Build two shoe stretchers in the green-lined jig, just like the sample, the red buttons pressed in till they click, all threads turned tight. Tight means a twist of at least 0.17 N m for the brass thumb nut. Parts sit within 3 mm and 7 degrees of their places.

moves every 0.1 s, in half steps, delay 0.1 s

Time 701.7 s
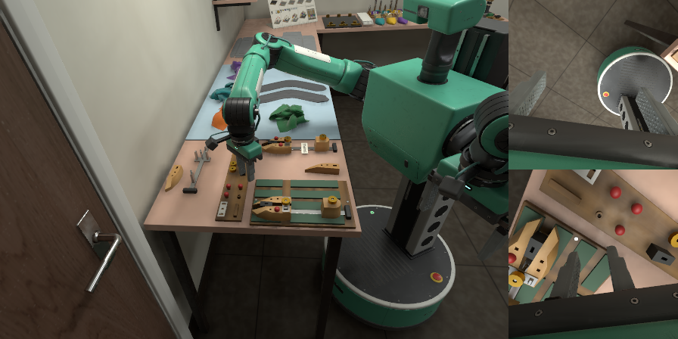C539 R483643423499600500435499576033e505580513 L582609336500600500463500593110e662590307

R472536537500468500500
R481542526500478500500
R491538514499488502500
R498528508499496502500
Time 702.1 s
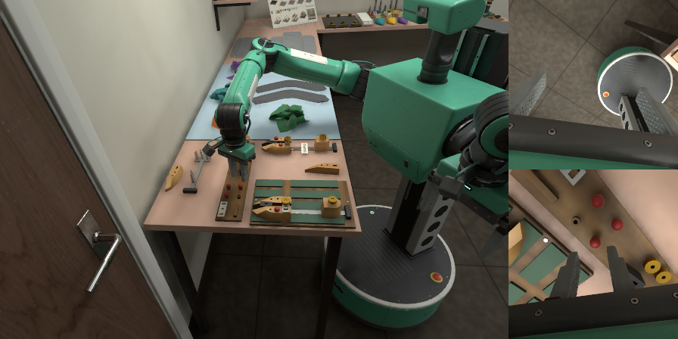C539 R477651430500600500420499560033e502586520 L582609336500600500463500593110e662590307

R499514504
R499504502500500500500
hold
hold
R504504501
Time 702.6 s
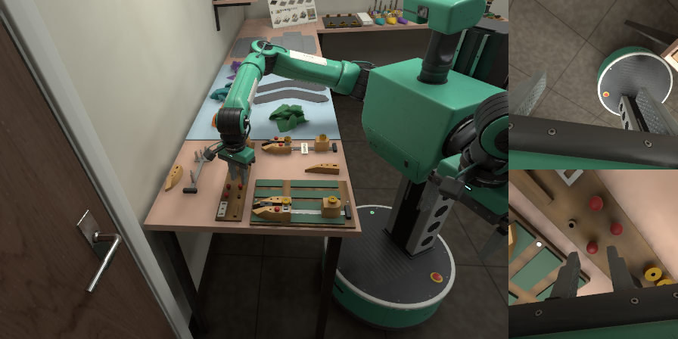C539 R477654430499600500420499560033e502588520 L582609336500600500463500593110e662590307

R504510501
R501518503
R501520503
R501518503
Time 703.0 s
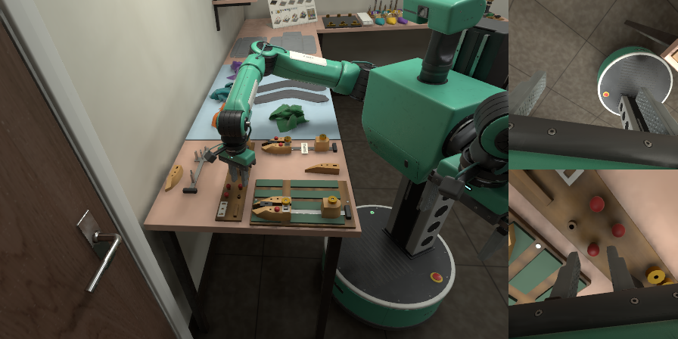C539 R477657430499600500420499560033e501589520 L582609336500600500463500593110e662590307

R501512503
hold
hold
R501498503500500500467
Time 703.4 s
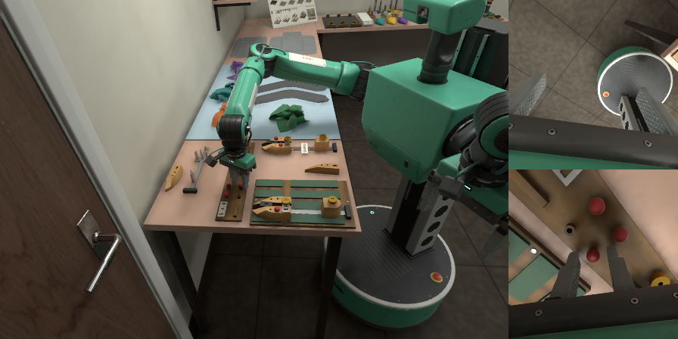C539 R477660430499600501420499560033e501590520 L582609336500600500463500593110e662590307

hold
hold
hold
hold
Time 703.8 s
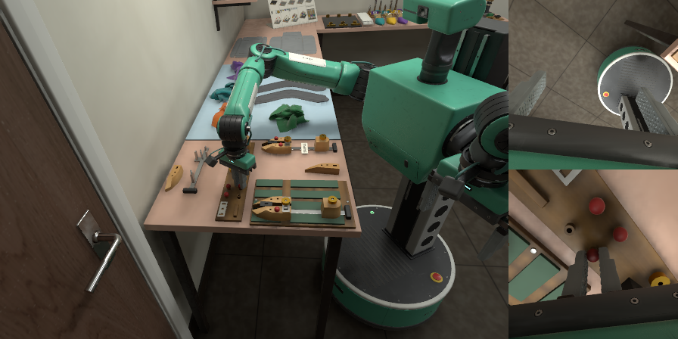C539 R477660430499600501420499560014e501590520 L582609336500600500463500593110e662590307

hold
R502490501
R502478501
R505458497500496500500
R513446493500492500500
R530446478500482500500
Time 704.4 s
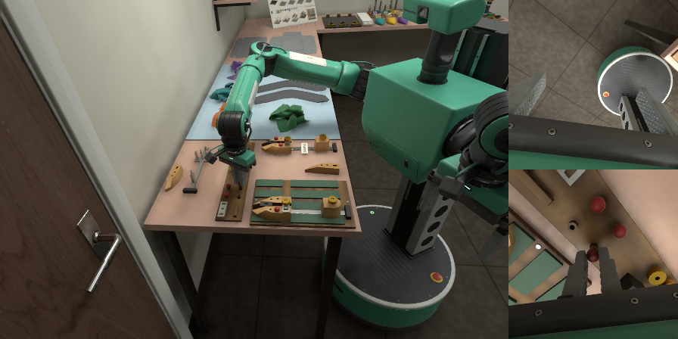C539 R478655430499600501419499559014e501588520 L582609336500600500463500593110e662590307

R545454462500472500500e508476463
R553472452500466500500
R555488450500464500500
R554498454500466500500
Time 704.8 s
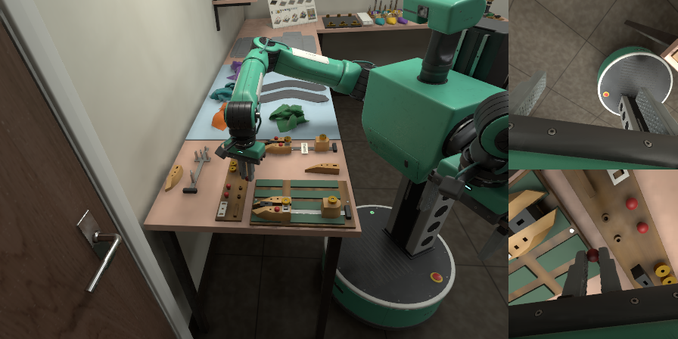C539 R486646422499600501410499543014e503583514 L582609336500600500463500593110e662590307

R551500457500468500500
R547504462498472499500
R542506467498474499500
R531512476500480500500
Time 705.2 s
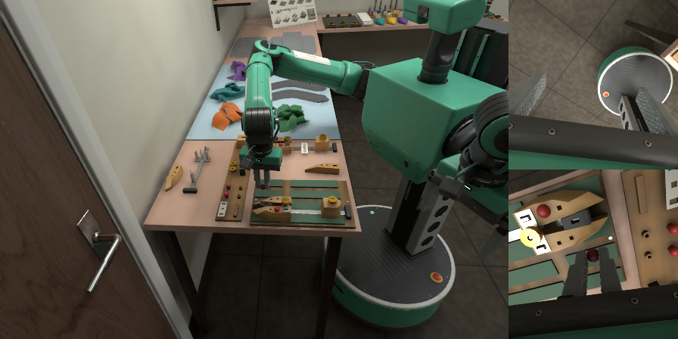C539 R497647412499600501402499519014e504584505 L582609336500600500463500593110e662590307

R519514485500488500500
R508508494
R502502501
hold
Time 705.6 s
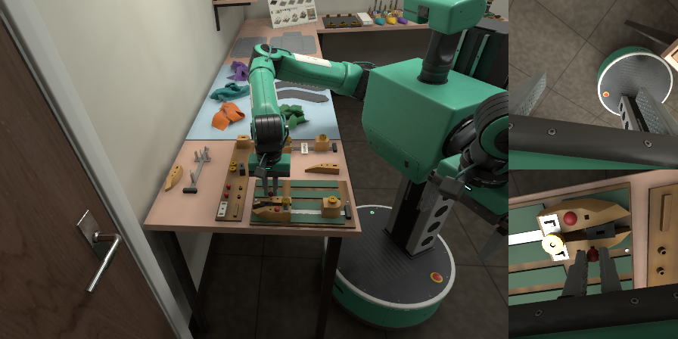C539 R502649407499600501400499509014e504585501 L582609336500600500463500593110e662590307

hold
R501504503
R503508503
R501510503
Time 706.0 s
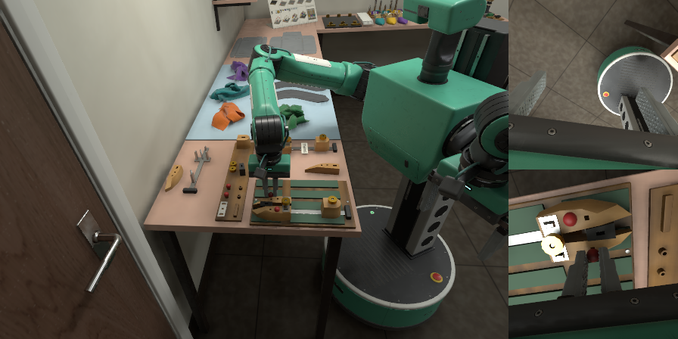C539 R502650407499600501400499509014e504586501 L582609336500600500463500593110e662590307

R501508503
R501508503
R501506503
R501504503
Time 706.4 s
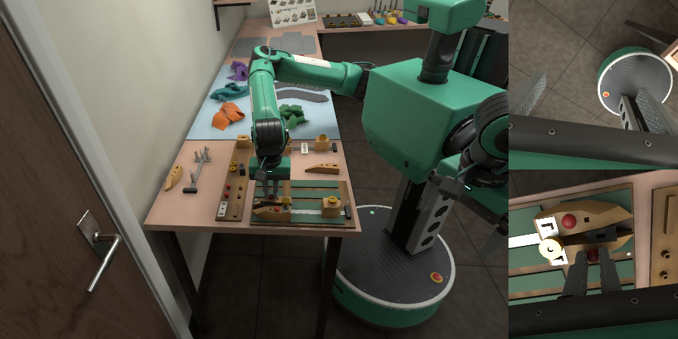C539 R502652407499600501400499509014e503587501 L582609336500600500463500593110e662590307

hold
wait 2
R501500503
R501504503
R501510503
